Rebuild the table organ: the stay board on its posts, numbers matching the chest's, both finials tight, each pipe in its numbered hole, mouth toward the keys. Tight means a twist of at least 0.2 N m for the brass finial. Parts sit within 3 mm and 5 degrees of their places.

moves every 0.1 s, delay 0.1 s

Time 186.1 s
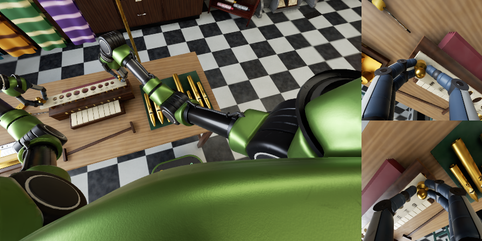C568 R418650372500600500595500467016t500482644i512514646m488516646e495620310 L324651339501600499564500577016t500516644i512482646m488485646e381615276 E484568

R501499499500454500500t500498500i500502500m500502500 L500498501500454501500t500502500i500498500m500498500
R501499499500438500500 L500498501500438500500i500498500
R501499499500431501500 L501498500500432500500
R501498498499429501500 L501498500501430501500i500500499
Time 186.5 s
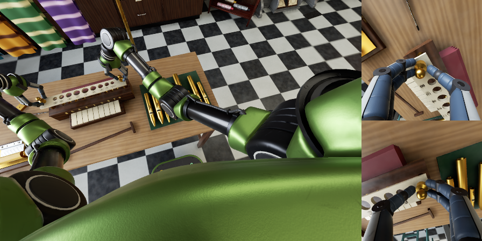C568 R418650372501600500598499518020t500479644i512516646m488518646e495616314 L324650339501600499517501598021t500519644i512480646m488482646e385621274 E484568

R502498498499433501500t500497501i500499501m500498501 L501498499501433501500t500498501i500504500m500499500
R501498497499453501500t500501500i500499500m500499500 L501498500501453501500
R501498498499480501500t500506499i500495499m500496499 L501498500501480501500t500502501
R501498499499515501500t500513496i500491497m500492497 L502499500500515501500t500497498i500502499m500503499
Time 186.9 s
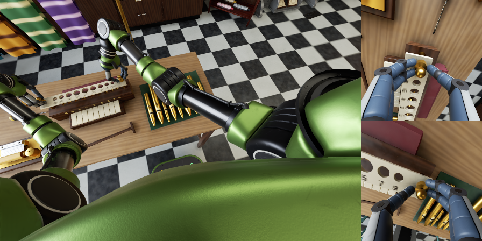C568 R418650372500600500565500576020t500479645i512516646m488517646e490601322 L324650339501600500452501588020t500518646i512481647m488482646e393628272 E484568

R501499500500543500500t500512496i500490496m500491497 L503499499500543500500t500492497i500506498m500508498
R502499500500561500500t500512496i500490496m500490497 L503499500500561500500t500491497
R502498499500569501500m500491497 L502498499501569500500i500506498m500505499
R501498500500571501500i500491497 L502498499501571500500t500491496i500508497m500505498
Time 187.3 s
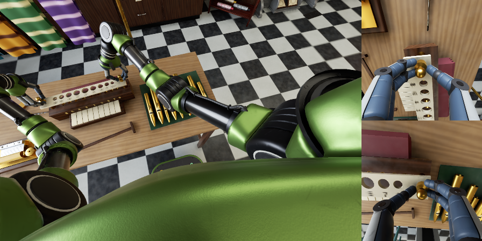C568 R418650372501600500592499539016t500481644i512513646m488515646e493608319 L324650339500600498496502600017t500517644i512482646m488485646e390626272 E484568

R501498500501567501500t500509497i500494498m500494498 L502498499502568499500t500493498i500507498m500505499
R501498500501547501500t500503499i500498499m500498499 L502497500501548499500t500498499i500502499m500502499
R501498499501520501500t500499500i500501500m500501500 L501497500501521499500t500501500i500499500m500499500
R501499499500485501500t500498500i500502500m500502500 L501498501500485500500t500503500i500498500m500498500
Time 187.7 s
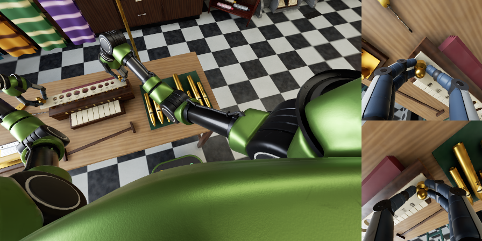C568 R418650372500600500596500472017t500481644i512514646m488516646e495619311 L324650339500600499560501580017t500517644i512481646m488484646e382617275 E484568

R501499499500457500500t500498500 L500498500500457500500i500498500
R501499499500439500500 L501499500500439500500
R501499498500431501500 L501499500501432500500
R501498498499429501500 L501499500501430501500i500501500
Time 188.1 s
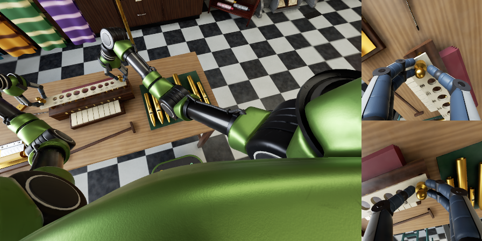C568 R418650372501600500598499518021t500478644i512516646m488518646e495616314 L324650339501600499518501598022t500519644i512479646m488482646e385621274 E484568

R501498498499433501500t500498501i500500501m500498501 L500498499501433501500t500498501i500504500m500503500
R501497498499453502500t500501500i500499500m500499500 L501498500501453501500i500505500
R501498497499480501500t500507498i500495498m500495498 L501498500501480501500t500501501i500501500m500499501
R502499498500515501500t500513496i500490497m500491497 L502498500500515501500t500497499i500503499m500503499
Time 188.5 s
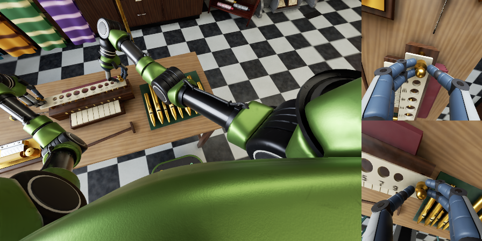C568 R418650372500600500565500576021t500478645i512516646m488517646e490601322 L324650339501600500452501588019t500518645i512481647m488483646e393628272 E484568

R501499499500543500500t500512496i500490497m500491497 L503499499500543500500t500491496i500507497m500507497
R501499500500561500500m500491497 L502499499500561500500t500490496i500509497m500508497
R501498500500569501500t500511496i500491497m500491497 L502498499501568500500
R501498500500571501500 L502498499501571500500t500491496i500509497
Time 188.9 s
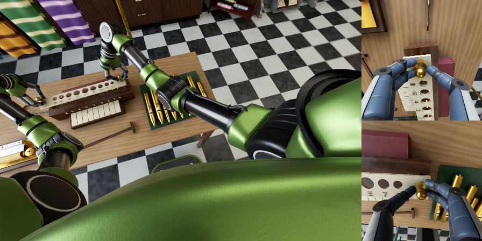C568 R418650372501600500592499539016t500481644i512513646m488515646e493609319 L324651339500600499496501600016t500516644i512482646m488486645e390626272 E484568

R501498500501567501500t500508497i500494498m500493498 L501497500501568499500t500493497i500507497
R501498500501547502500t500503499i500498499m500498499 L501497500501548499500t500498499i500503499m500502499
R501498500501520501500t500499500i500501500m500501500 L501497500501521499500t500501500i500499500m500499500
R501499499500485501500t500498500i500502500m500502500 L501498501501486500500t500503500i500498500m500498500
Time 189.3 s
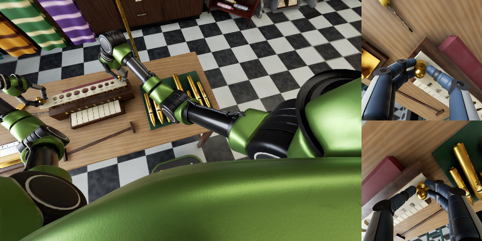C568 R418650372500600500596500472017t500481644i512514646m488516646e495619311 L324651339500600499559501581017t500517644i512481646m488485646e382617276 E484568

R501499498500457500500t500498500 L500498501500458500500
R501499498500439500500 L500498500500439500500
R501499498500431500500 L501498500501432500500
R501498498499429501500 L501498499501430501500
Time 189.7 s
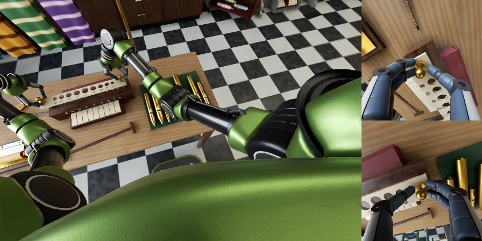C568 R418650372501600501596498527021t500478644i512516646m488518646e494613316 L324650339501600499508501600022t500519644i512480646m488482646e387624273 E484568

R501498498499433501500t500501501m500498500 L501499499501433501500t500500502i500503501m500499501
R501498498499453502500t500499501m500499500 L501499500501453501500t500499502i500504501m500498501
R501498498499480501500t500505499i500495499m500496499 L501499500501480501500t500498501i500504500
R502499499499515501500t500511496i500491497m500492497 L501498500500515501500t500498499i500502499m500502499
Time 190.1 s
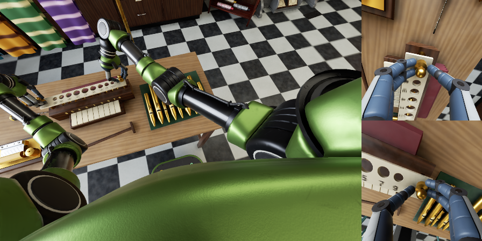C568 R418650372500600500565500576020t500479645i512515646m488516646e490600322 L324650339501600500451500587021t500519646i512481647m488481647e393628272 E484568

R501499499500543500500t500512496i500489497m500490497 L502498499500543501500t500495497i500505497m500506498
R501499499500561500500t500511496 L502498499500561500500t500496498i500505498m500505499
R501498499500569500500i500491497 L502498499501569500500t500496499m500504500
R501498499500571501500t500511496m500491497 L502498500501571500500t500495499i500506499m500503500
